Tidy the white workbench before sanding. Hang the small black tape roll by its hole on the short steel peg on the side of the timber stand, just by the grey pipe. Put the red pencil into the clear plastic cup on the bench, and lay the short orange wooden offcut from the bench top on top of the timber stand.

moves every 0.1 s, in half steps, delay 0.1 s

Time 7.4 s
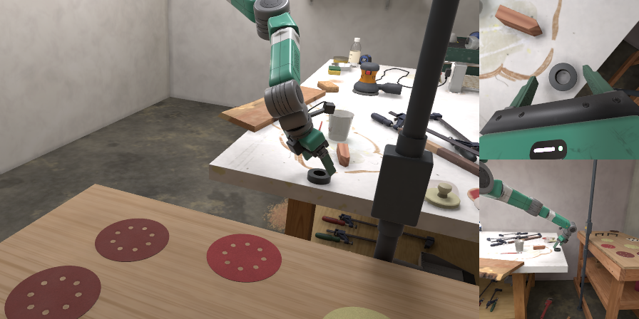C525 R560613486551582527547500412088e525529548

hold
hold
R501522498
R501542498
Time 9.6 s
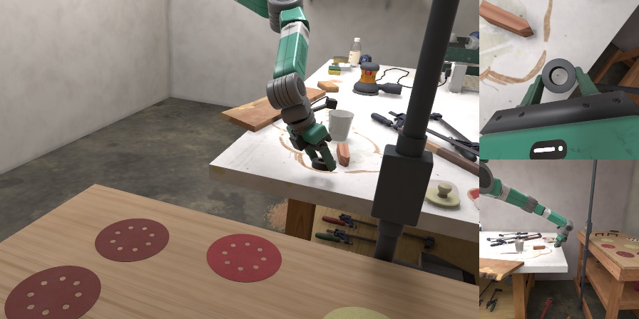C525 R562610484551586508543483411060e541521558

R525468494467508504500
R525476494472506504500
R524484496476506504500
R521488496484504504500
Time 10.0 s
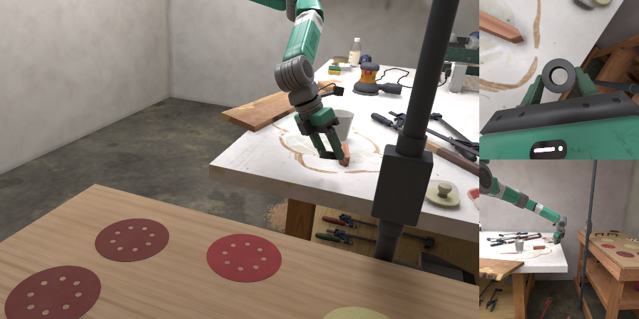C525 R567604483549586487539465415060e552517569

R517492499492502502500
hold
R504498500498500499500
hold
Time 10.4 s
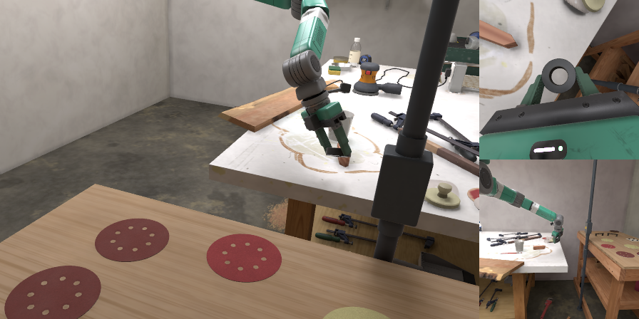C525 R570603483547586481538461416060e554516571

hold
hold
B500497500
B500489500
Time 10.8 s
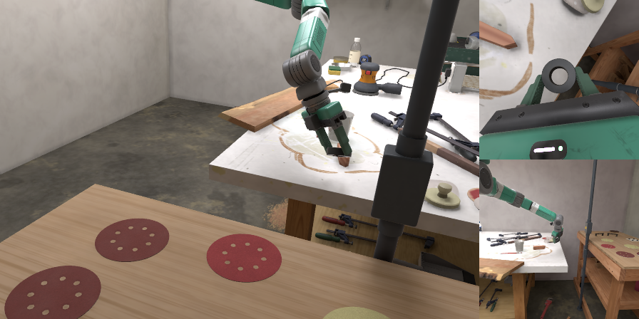C525 R570603482548586481538460417060e554516571

B500478500
B501466500
B501456500
B501448500
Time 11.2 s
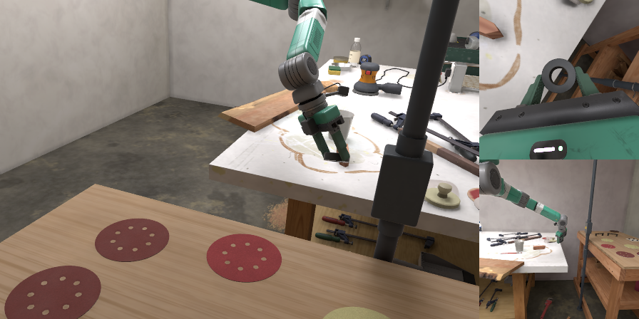C525 R565603470548586481538460417060e549516559

B501442499
B501438499
B501436500
B501436500
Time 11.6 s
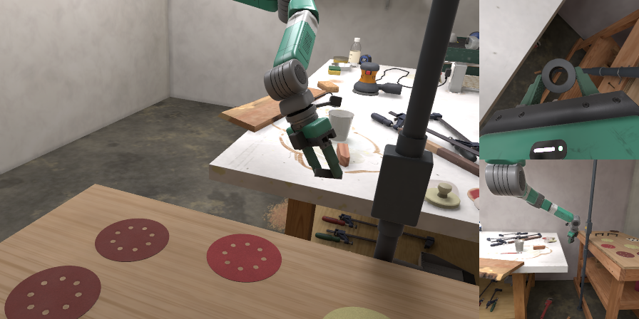C525 R554603445548586481538460417060e538516534

B502438500
B502443500
B501449500
B500457500
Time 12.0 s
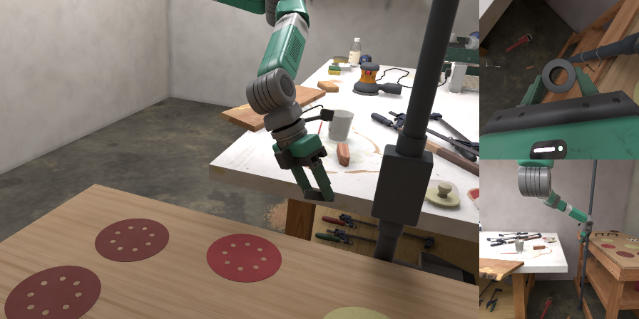C525 R544603421548586481538460417060e529516510

B500467500
B501478500
B501490500
hold
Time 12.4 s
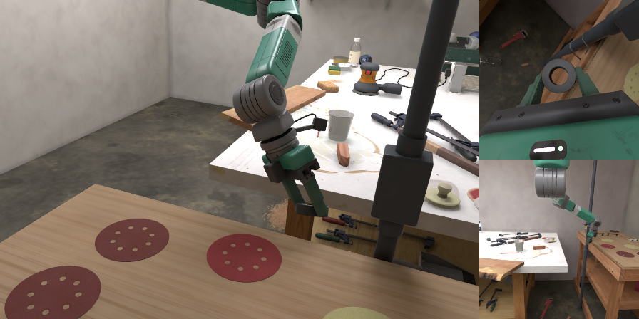C525 R540603411548586481538460417060e524516500

hold
hold
hold
R511508497492502502500
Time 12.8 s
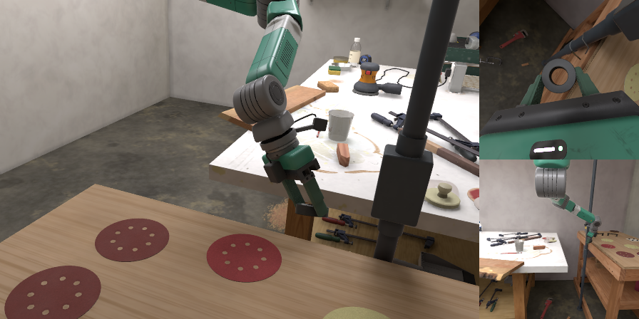C525 R541603412548586481538460417060e525516501

R522514495482504503500
R529518494472506504500
R526516492466508505500
R522516495463510508500
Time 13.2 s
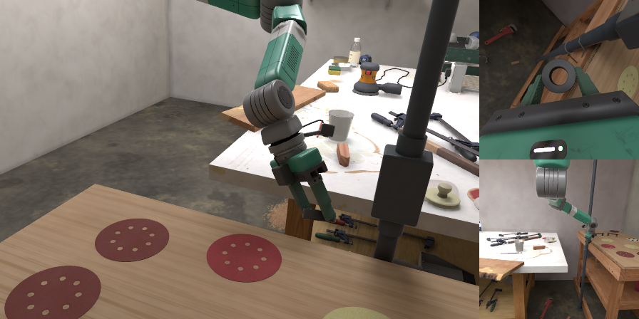C525 R546606410544583465537448423060e529520508

R521516496460510509500
R523516497460510509500e519540565
R520514498462508510500
R520514498462508510500
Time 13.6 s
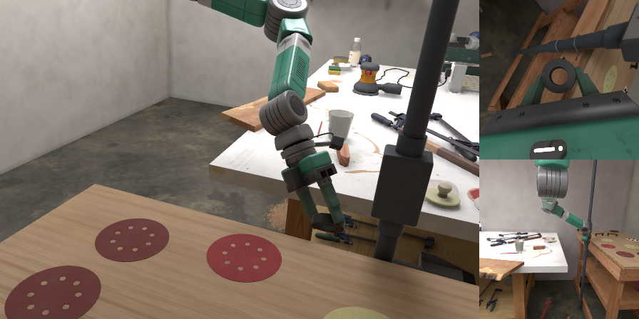C525 R550609409537573442536431437060e532528521

R521514501462510510500
R522514499462510510500
R521512501461510511500
R521514501462508512500
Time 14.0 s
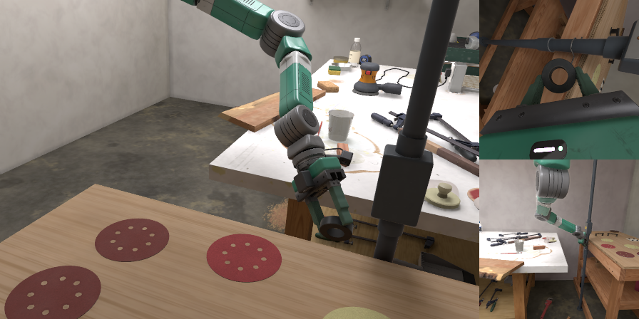C525 R554612409527558423538420454060e531541533

R522514502462508512500
R521514501462508512500
R521514501464508513500
R523522497469506512500
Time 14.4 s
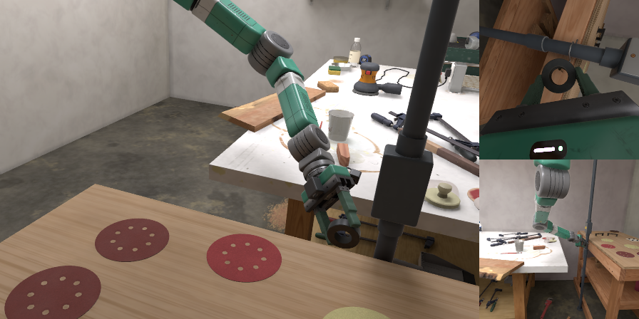C525 R558615409518538409544414473060e524555537

R523526493477506507500
R514524488486502503500
R506514483495500501500
R499508486
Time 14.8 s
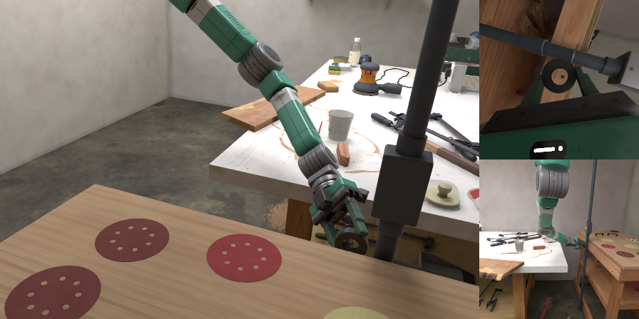C525 R561619407515529405546413481060e518560530

hold
hold
hold
R491500483
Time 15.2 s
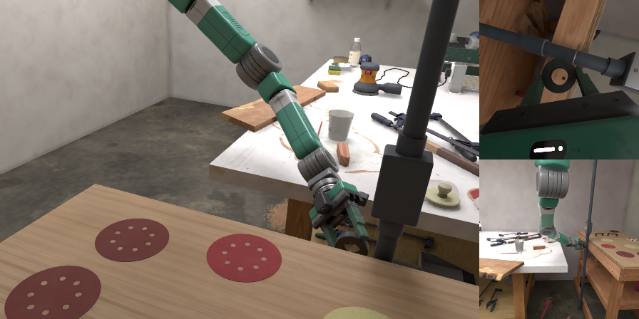C525 R561619406515529405546413481060e518560529

R485500467
R483500459
R486500466
R489500472
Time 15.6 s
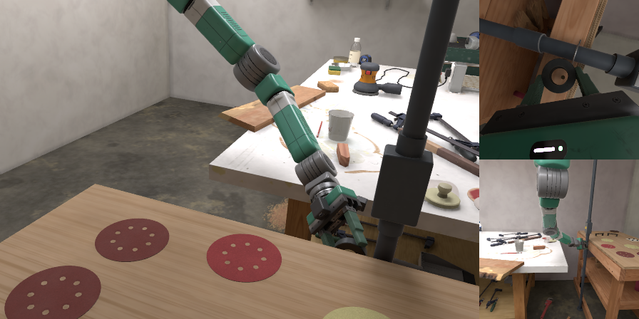C525 R558620400515529405546413481060e515560522

R490502478
R492506481
R494508487
R496512491
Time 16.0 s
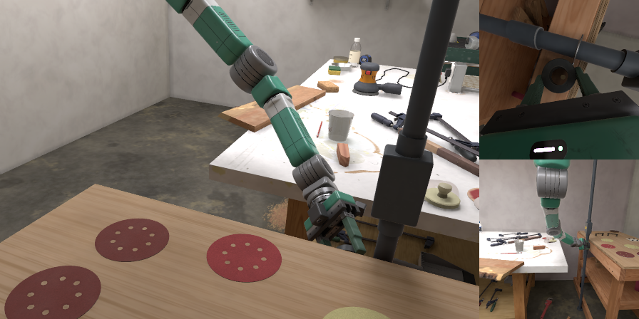C525 R556620396515529405546413481060e513560517

R499512495
hold
hold
hold
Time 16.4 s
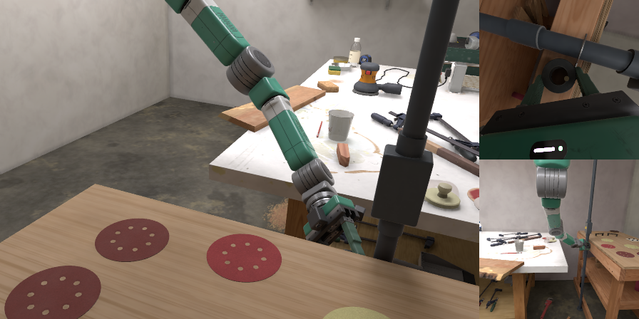C525 R556622395515528405546413481060e511560515

R497502501500500500514
hold
hold
hold
R508500514
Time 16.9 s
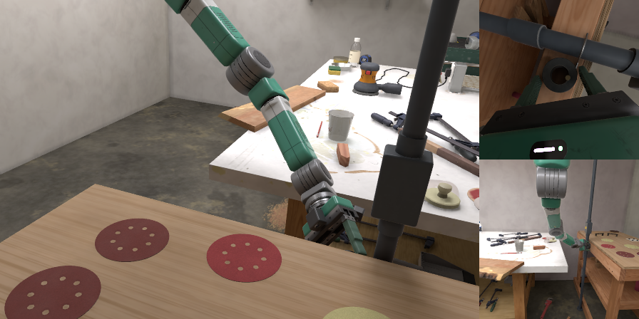C525 R556622395515528405546413481074e511560515

R517500541
R525488567
R525466578503504499500
R520448582508510495500
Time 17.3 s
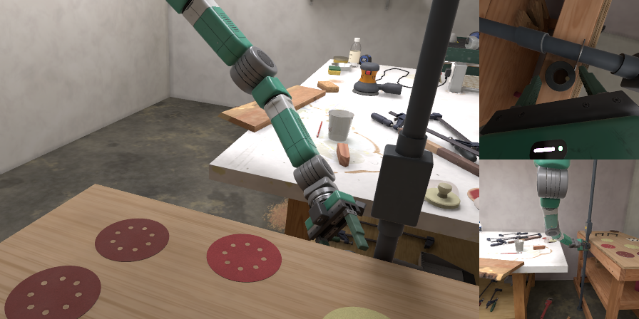C525 R559620404515529405546413481074e518560529

R515440588514518492500
R510444592518526490500
R509452590519530488500
R507458586521532485500
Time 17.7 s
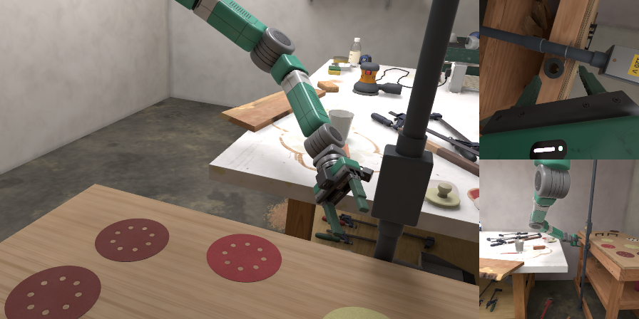C525 R562609421505537407538413468074e532542547

R508462584522532483500
R508464584522534483500
R508466584519534484500
R508466587519532481500
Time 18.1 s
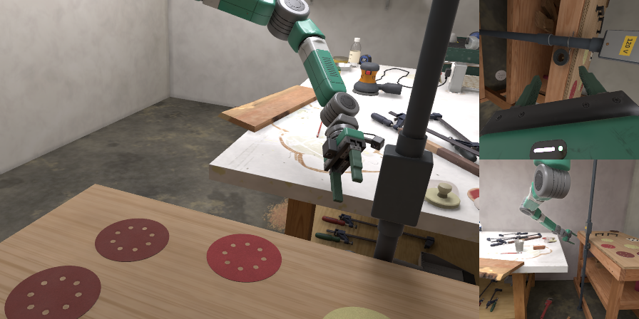C525 R563602439491550414518416449074e539521555

R507468586517532480500
R507468586515534479462e505418522
R508470587513534478500
R510472588513532478500
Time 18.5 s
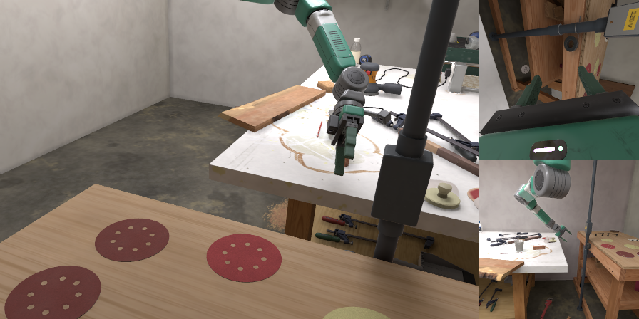C525 R565595456481561423494421439051e541505561

R509476590512532477500
R512476589510532476500
R511478591510532476500
R511478591508532475500
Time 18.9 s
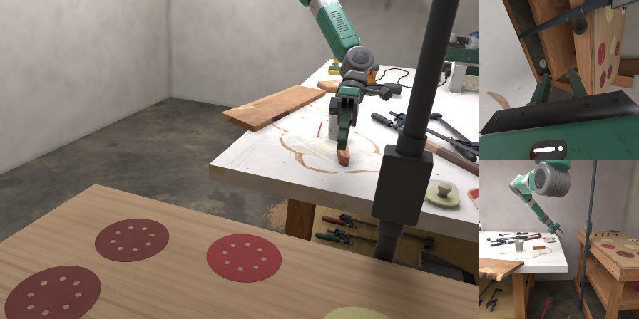C525 R567591475477570433468429437036e539495569

R511480591507532474500
R512482589506532475500e482478550
R511484591504532474500e479484555
R511486591501532475500
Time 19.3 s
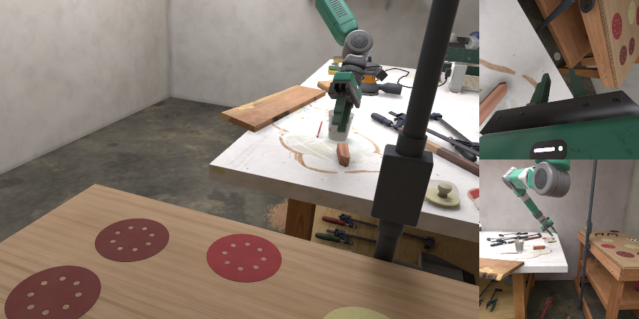C525 R569587493476577441443440444036e535489580

R511486591501532475500
R512490589498532476500
R511492591497530475500
R509494590497530475500
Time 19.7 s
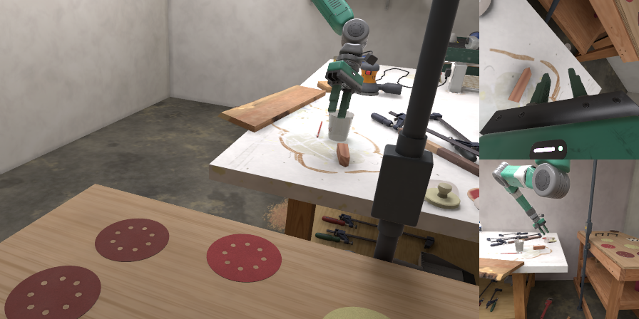C525 R571584512478581446422452459036e530487592

R511496591497530475500
R512498589494530475500
R511500591493530477500e468518553
R510502588490530478500e468520549
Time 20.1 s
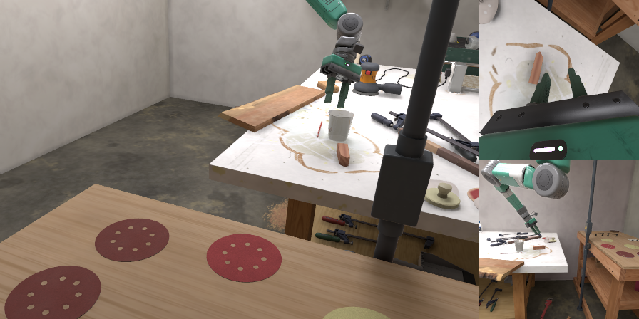C525 R573584530482583447408467479036e523489603

R510506588488532477500
R508510587488532477500
R508512587487530478500
R510518588486530480500
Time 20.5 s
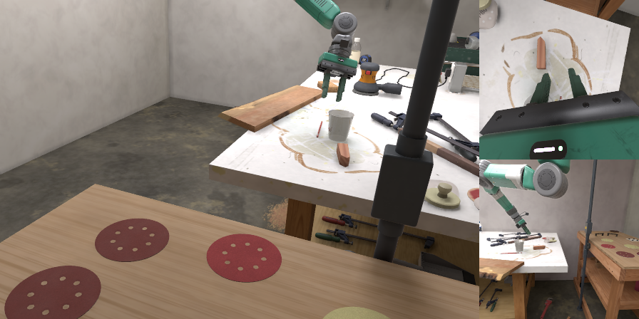C525 R575585548484582445402482502036e515496613

R509524590485530479500
R510534592485528482500
R508546598488522486500
R510560595492514490500
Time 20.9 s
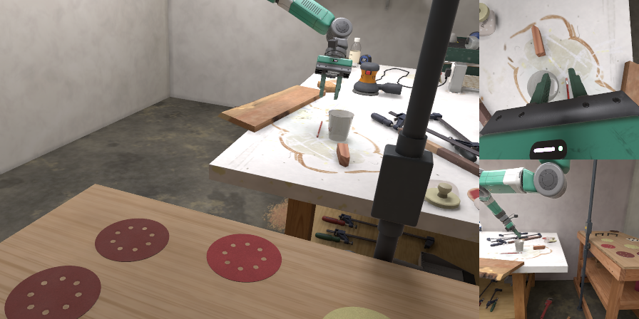C525 R577590567483578439403497523036e511509618

R508574587
R506582567500502500500
R505584550
R506570529
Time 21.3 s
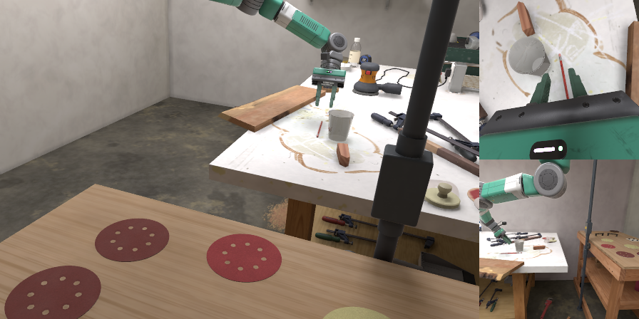C525 R579605583482576437404500528036e513523613

R505552515
R504530505
hold
hold
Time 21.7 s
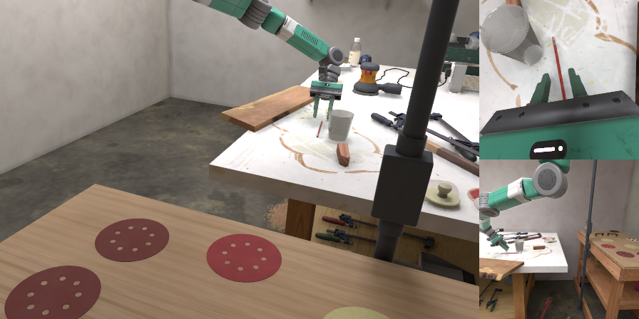C525 R579614586482576438404500528036e515529609

hold
R500500500
hold
R499510497
R499528495
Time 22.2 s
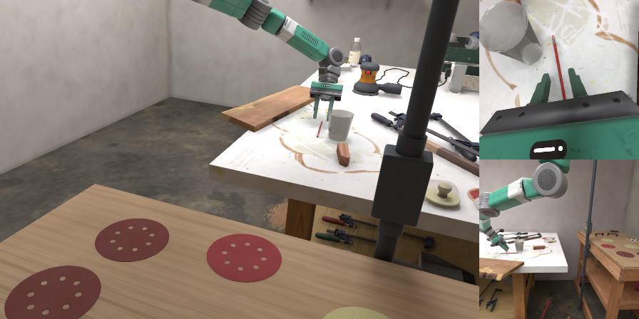C525 R579615586482577438404500528036e515529609

R498538492
R497536493
R499524497
hold
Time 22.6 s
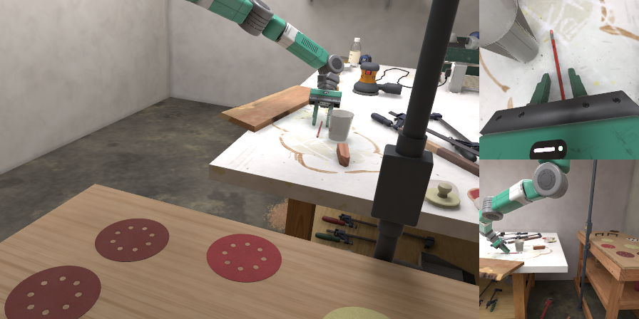C525 R579621585482576438404500528036e516534605

R500506500501500498464
hold
hold
hold
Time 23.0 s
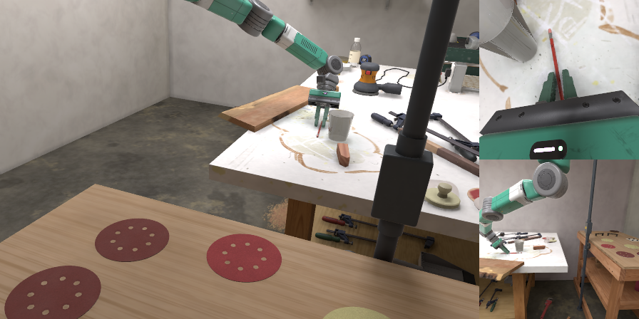C525 R579621586482576438404500528006e516534605

hold
hold
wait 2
R504476493e499472518
R506444490
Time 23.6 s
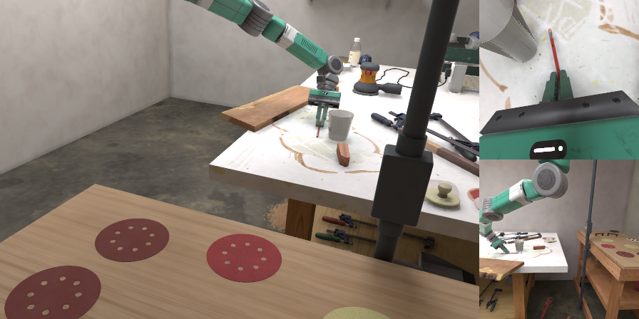C525 R579620585482576438404500528006e516532606

R508416491504504500500
R507412488507512500500
R507430488512522496500
R502454492516532493500
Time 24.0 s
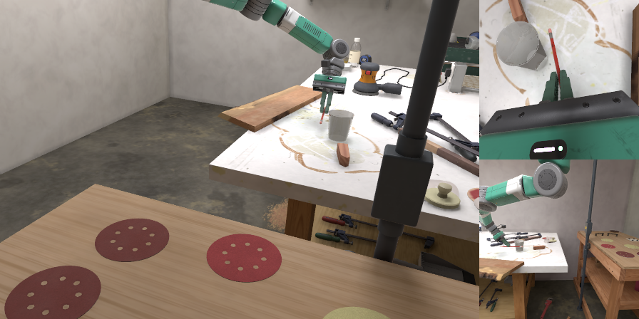C525 R581604583479580444406500535006e515518612

R501470494517536491500
R503474495517536491500
R504476498518534490500
R505476496516534489500
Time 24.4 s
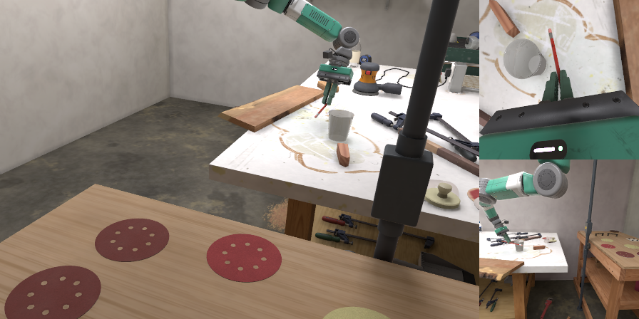C525 R581598582473588460418500557006e519510610

R505476496516534489500
R506476494515536486500
R509476493514536485500
R509476493514536485500e506454490
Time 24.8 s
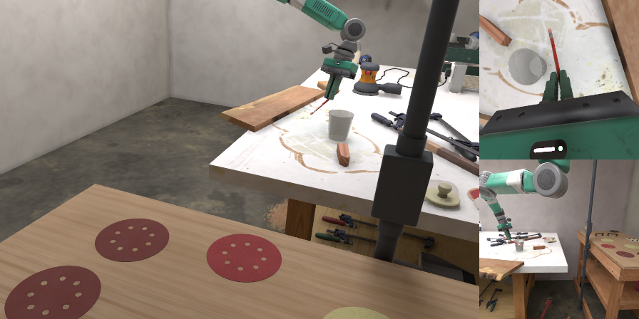C525 R582594581474594477434500576006e520502608

R510476492512534484500
R512476491510534483500
R512478491509534482500
R512478488509536482500
